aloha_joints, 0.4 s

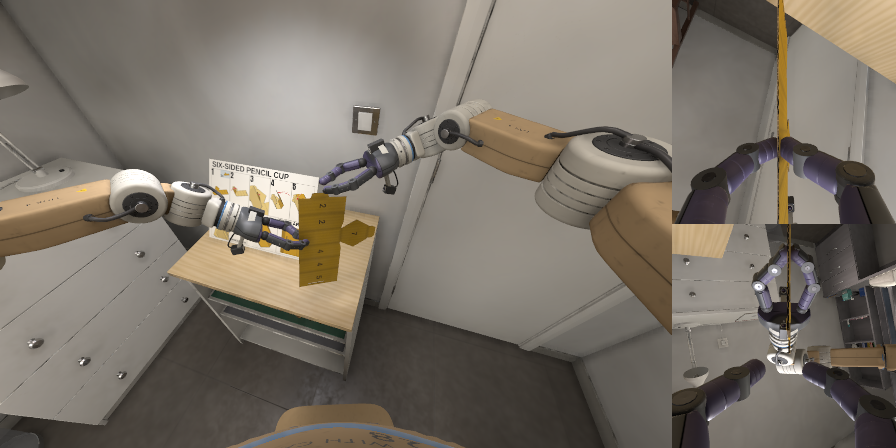R joints 93 14 -96 45 -36 71 -21, 490 1 396, -26 92 -30, -96 -20 22, 29, tips 0 -23 146, 0 23 147. L joints 83 41 -93 93 -31 25 -10, 449 63 273, 6 -85 -52, 96 20 -22, 0, tips 0 3 144, 0 -8 146. Torso joints 587. Camera 101 -2 661, 72 -2 -70, -3 -100 0
[1.455, 0.708, -1.631, 1.620, -0.535, 0.440, -0.169, 0.00, 0.000, 0.003, 0.144, 0.000, -0.008, 0.146, 1.631, 0.236, -1.672, 0.789, -0.629, 1.232, -0.372, 0.23, 0.000, -0.023, 0.146, 0.000, 0.023, 0.147, 0.587]

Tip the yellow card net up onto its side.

[1.455, 0.708, -1.631, 1.620, -0.535, 0.440, -0.169, 0.00, 0.000, -0.019, 0.130, 0.000, 0.024, 0.125, 1.628, 0.235, -1.672, 0.795, -0.628, 1.226, -0.377, 0.22, 0.000, -0.021, 0.146, 0.000, 0.020, 0.147, 0.587]
